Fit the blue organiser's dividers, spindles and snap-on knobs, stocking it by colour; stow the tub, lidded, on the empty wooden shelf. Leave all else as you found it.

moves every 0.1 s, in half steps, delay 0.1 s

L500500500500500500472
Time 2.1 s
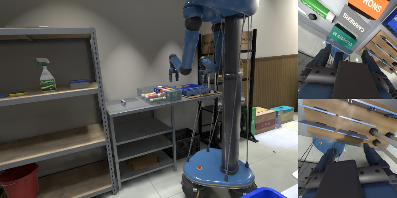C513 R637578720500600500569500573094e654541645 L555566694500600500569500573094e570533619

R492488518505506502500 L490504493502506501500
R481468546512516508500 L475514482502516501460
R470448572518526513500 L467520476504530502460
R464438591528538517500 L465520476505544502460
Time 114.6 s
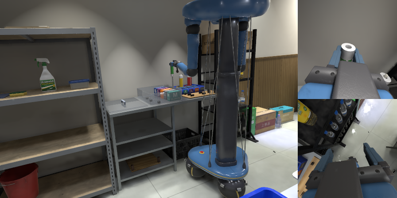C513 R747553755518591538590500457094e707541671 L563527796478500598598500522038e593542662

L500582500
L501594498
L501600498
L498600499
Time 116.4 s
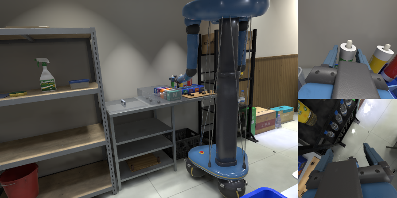C513 R747553755518591538590500457094e707541671 L563569796478499598598500522056e593542663

L502462431496498500500
L486468428492494499500
L455486425480486496500
L423504422466478493500
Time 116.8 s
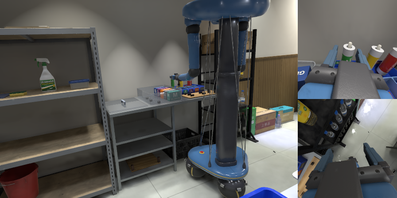C513 R747553755518591538590500457094e707541671 L563562783476504597597500524056e596542650

L402518426458476490494
L393528430456474487500
L391534434457474483500
L391538434460474482500
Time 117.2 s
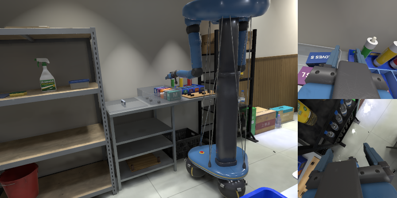C513 R747553755518591538590500457094e707541671 L544566766462533586592502539047e600541643

L392540437461474480500
L395544436461474478500
L398546435462474477500
L402548435464474473500
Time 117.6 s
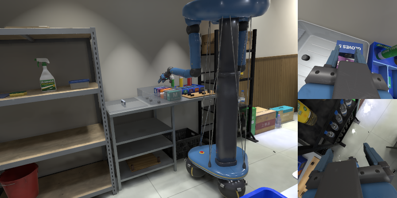C513 R747553755518591538590500457094e707541671 L521574752455562565583503555047e597542651

L408550431465476471500
L412552428467478470500
L418554424470478469500
L426552421474478471500
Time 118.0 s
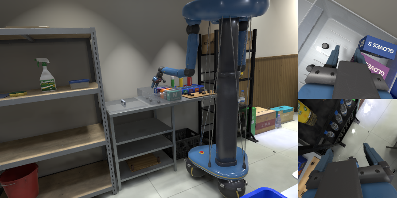C513 R747553755518591538590500457094e707541671 L501585736462584538573502568047e585541662

L441544430483480479500
L459534445491484490500
L479520469495492496500
L493504490
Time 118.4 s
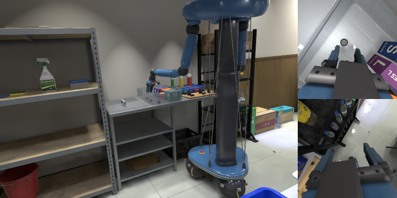C513 R747553755518591538590500457094e707541671 L488595721473594522562500578047e573538667

hold
hold
hold
hold
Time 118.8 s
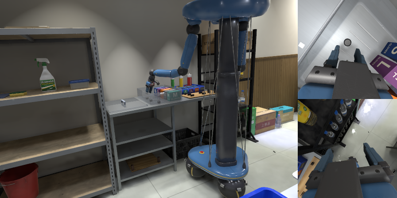C513 R747553755518591538590500457094e707541671 L488596720473594521562500579047e573538667

L493522506
L484544511
L481554513
L483552514
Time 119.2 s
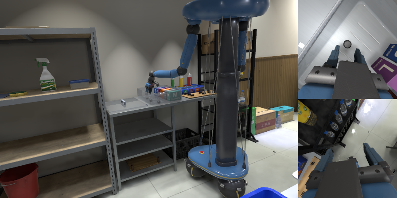C513 R747553755518591538590500457094e707541671 L486601721473594521562500579047e570538668

L489540510
L493524506
L497512501
hold
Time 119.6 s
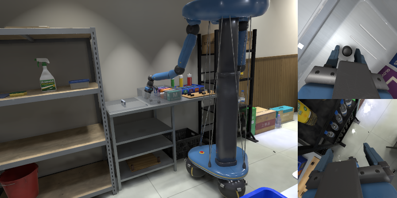C513 R747553755518591538590500457094e707541671 L483610723473594521562500579047e566536671

hold
L500500500500500500460
L500500500500500500460
L499500502500500500460
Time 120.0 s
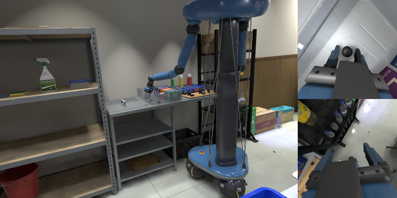C513 R747553755518591538590500457094e707541671 L483611723473594521562500579047e566535671

L500500500
L500498500500500500463
hold
hold
hold
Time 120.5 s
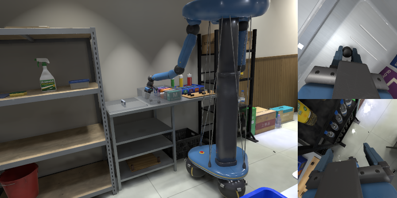C513 R747553755518591538590500457094e707541671 L483611723473594521562500579029e565535672

L507478494
L515454491
L530440500500504500500
L548434515500506500500
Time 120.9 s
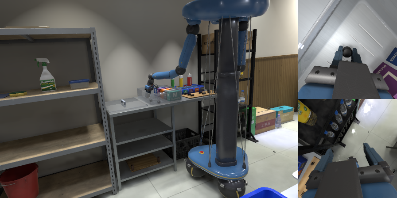C513 R747553755518591538590500457094e707541671 L485604722473594521562500578029e568537670

L567434532500510500500
L579434548500516500500
L584436557501520498500
L585440560501522498500
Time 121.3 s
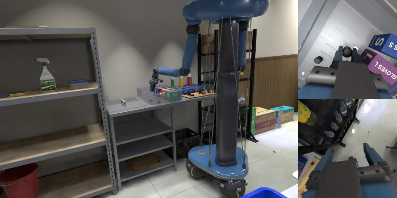C513 R747553755518591538590500457094e707541671 L500589730475594524569501572029e577539667

L589444561501522498500
L590444564501522498500
L588446563500522500500
L589448566500522500500
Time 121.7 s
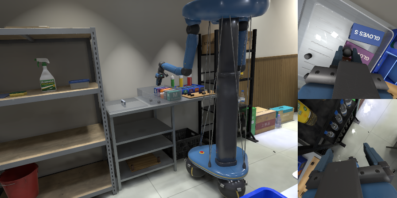C513 R747553755518591538590500457094e707541671 L519577744479594528580500560029e582540668

L591450567501522498500
L589450566501522498500
L591452567501522498500
L591454567501522498500
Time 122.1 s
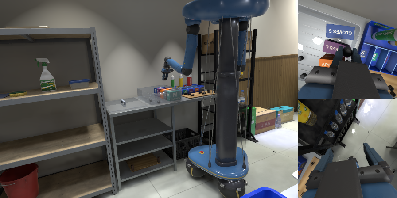C513 R747553755518591538590500457094e707541671 L539566758484594530589500546029e584539673

L591454567500520500500
L590456569500520500500
L592460569500522500500
L593462568501522498500
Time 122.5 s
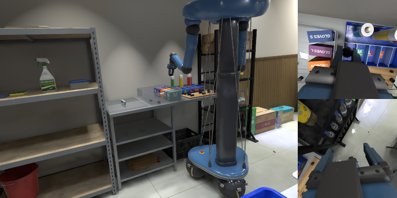C513 R747553755518591538590500457094e707541671 L559556773488594532595501531029e585537684

L593464568501520498500
L593464568501520498500
L593468568500522500500
L594472568500522500500
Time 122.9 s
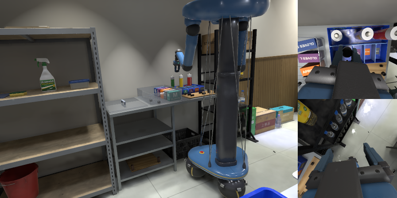C513 R747553755518591538590500457094e707541671 L582547790495594534599501514029e591530700

L594476568501524498500
L596480569501524498500
L596486569502522501500
L594494568502522501500
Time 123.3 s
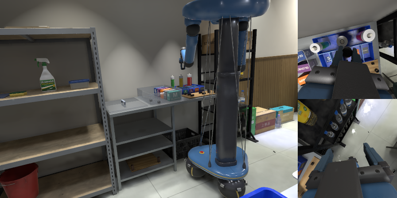C513 R747553755518591538590500457094e707541671 L601544804500594534600500498029e596523710

L591508567501520498500
L581522560501516498500
L555534540
L527538519503504499500
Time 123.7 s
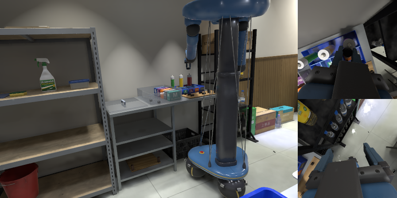C513 R747553755518591538590500457094e707541671 L619546818505594533599500485029e604512721

L506526505
L498510499500500500500
hold
hold
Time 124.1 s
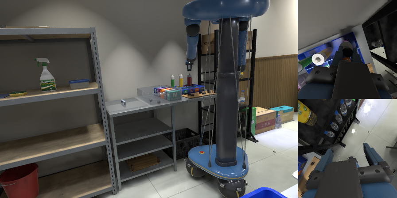C513 R747553755518591538590500457094e707541671 L621551819505594534599500484029e606511722

L497516501
L496534500
L496536500
L498528499
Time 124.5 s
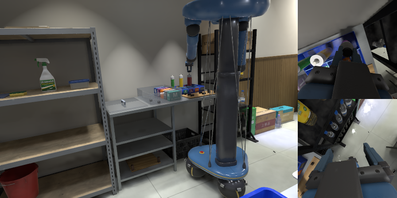C513 R747553755518591538590500457094e707541671 L621556819505594534599500484029e605512721

L498526499
L501526498
L501524498
L500522500
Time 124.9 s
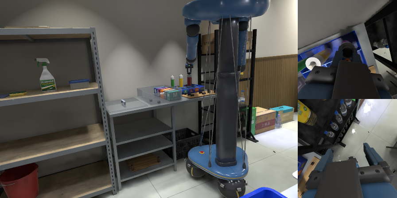C513 R747553755518591538590500457094e707541671 L621561819505594534599500484029e605512721

L499528497
L497536497
L496538498
L496534498
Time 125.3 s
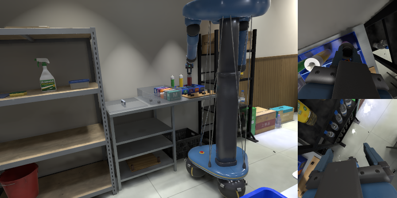C513 R748553754518591538590500457094e707541671 L621562820505593536599500484029e605512721

L497518497
L497502497
L498500499
L500500500
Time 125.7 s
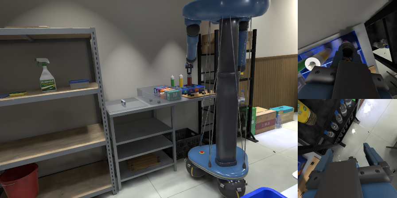C513 R747553755518591538590500457094e707541671 L621561819505594534599500484029e605513720

hold
hold
hold
L499500502500500500513
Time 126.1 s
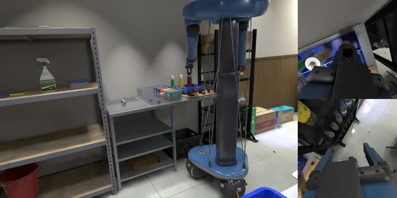C513 R747553755518591538590500457094e707541671 L621561819505594534599500484029e605512721

L499500502
hold
hold
hold
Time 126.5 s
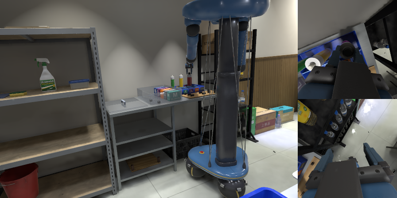C513 R747553755518591538590500457094e707541671 L621562820505594534599500484042e605512721

hold
hold
hold
L499474493498500499500
L499454488493500501465
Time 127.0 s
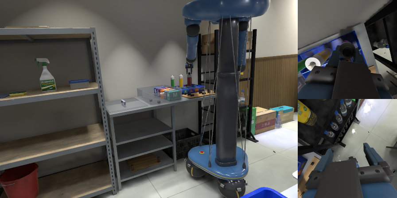C513 R747553755518591538590500457094e707541671 L621561819505594534599500484042e605512721

L498464499483500503500
L503484512474500504460
L503494517472498505460
L502496514478500505460
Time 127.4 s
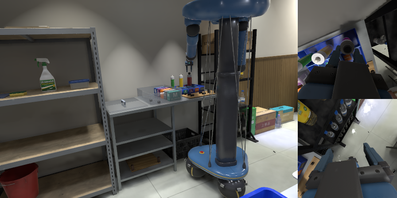C513 R747553754518591538590500457094e707541671 L621555819504597523599500484042e606504727

L501496507488500501471
L500500500
L497510497500500500500
L499516497
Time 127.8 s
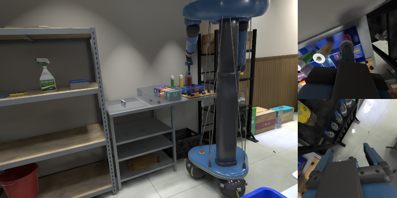C513 R747553755518591538590500457094e707541671 L621554822502599512599500485000e608491735

L500520500
L502520501
L500522500
L499532497
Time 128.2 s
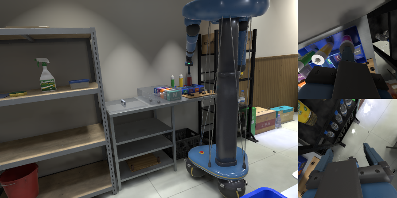C513 R747553754518591538590500457094e707541671 L621557822502599513599500485000e608488736

L497540497
L497546497
L497546497
L496544494
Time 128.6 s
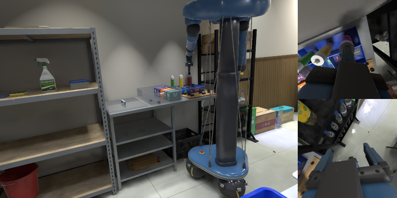C513 R747552754518590538590500457094e707541671 L621557822502599514599500484000e608485738

L497530497
L495512496
L497496497
L498482499
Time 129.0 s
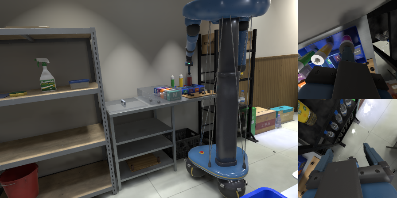C513 R747553754518591538590500457094e707542671 L621557821502599512599500484000e608488736

L501480498
hold
hold
hold
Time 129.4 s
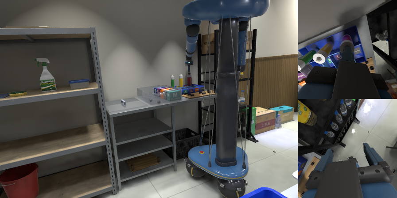C513 R747553755518591538590500457094e707541671 L621555821502599512599500484000e608491735

hold
hold
L499502502
L499500502
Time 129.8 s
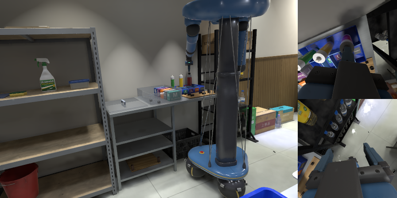C513 R747553755518591538590500457094e707541671 L621555821502599512599500484000e608491735

hold
hold
hold
hold
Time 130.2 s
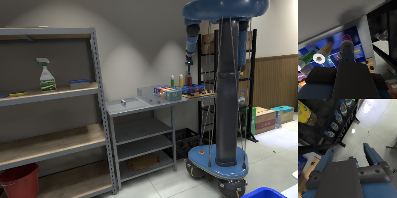C513 R747553755518591538590500457094e707541671 L621555822502599512599500484000e608490736

L496480498
L492460494500500500510
L472464479500498500507
L449480462500496500510
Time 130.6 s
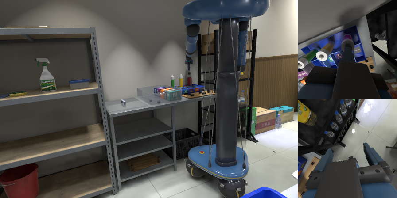C513 R747553755518591538590500457094e707541671 L619549821502599512599500485000e607492735

L427496443500494500500
L414506433501492498505
L410516427501490498500
L409520424502490501505
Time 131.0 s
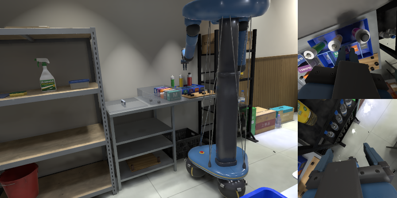C513 R747553755518591538590500457094e707541671 L601549806502599514600499491015e597513721

L412524422502490501500
L415526421500488500505
L417528421499488502500
L418528420499490502505
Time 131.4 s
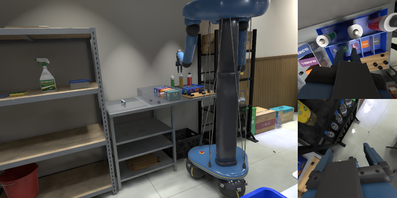C513 R747553755518591538590500457094e707541671 L584554791501599515600500498025e591523710

L418528418499490502500
L421528417499490502505
L424528416499490502500
L426530415499490502505
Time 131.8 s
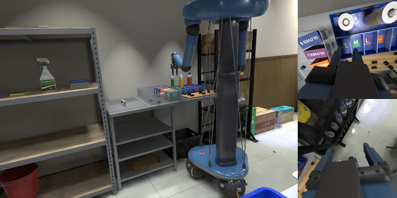C513 R747553755518591538590500457094e707541671 L567560773499599515600500506035e586532694

L429530414497490501500
L430530412497490501504
L431530410497490503500
L433530409495490502500
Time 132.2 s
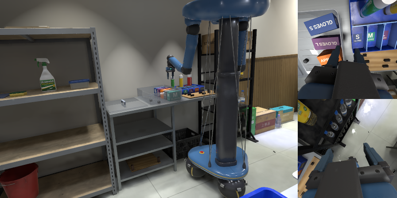C513 R747553755518591538590500457094e707541671 L551567753497599514599501513044e584538679

L436532408494490499500
L439534407494490499500
L441534406493490501500
L445534403493490501503
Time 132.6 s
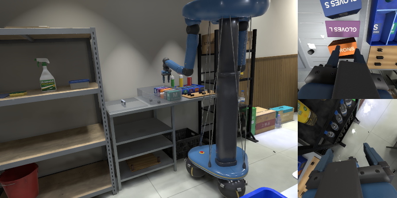C513 R747553755518591538590500457094e707541671 L537574732496599510598502521044e585540668

L447534402494490499500
L448534400495490498500
L451534399493490497500
L453536398492490499500
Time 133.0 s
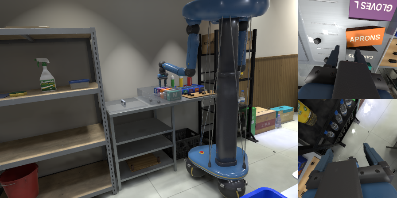C513 R747553755518591538590500457094e707541671 L525582708498600505596501529047e589542659

L456538397494490499500
L460540397495490498500
L465540397495492498500
L469538398496494498500
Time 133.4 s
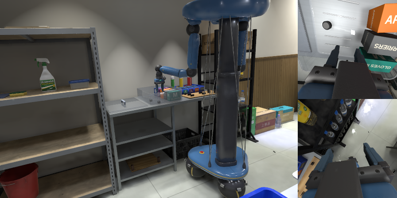C513 R747553755518591538590500457094e707541671 L517590688499600502594500535047e590542656

L477532413
L485526434
L492514464
L497504488
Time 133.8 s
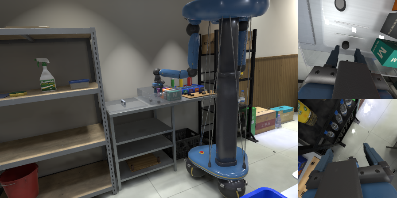C513 R747553755518591538590500457094e707541671 L513596670500600501593499537047e591542655

hold
hold
hold
hold
L500498500
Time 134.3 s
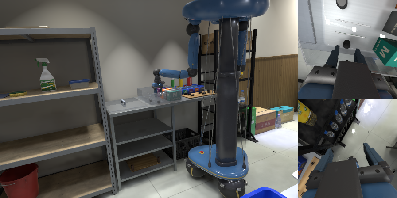C513 R747553755518591538590500457094e707541671 L513597670500600500593500537047e591542655

hold
hold
hold
L498524499
L496548498
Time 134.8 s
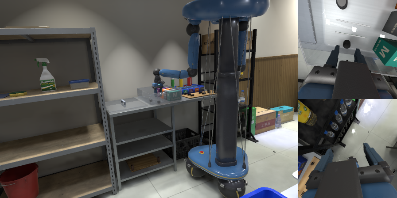C513 R747553755518591538590500457094e707541671 L513596670500600500593500537047e591542655

L497558501
L499556502
L500542500
L500526500
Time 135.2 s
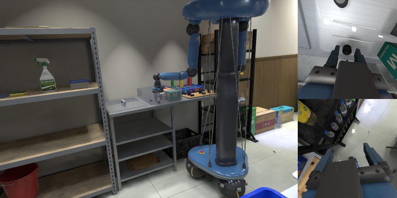C513 R747553755518591538590500457094e707541671 L512608670500600500593500537047e590542655

L500512500
hold
hold
L500500500500500500460
L500500500500500500460
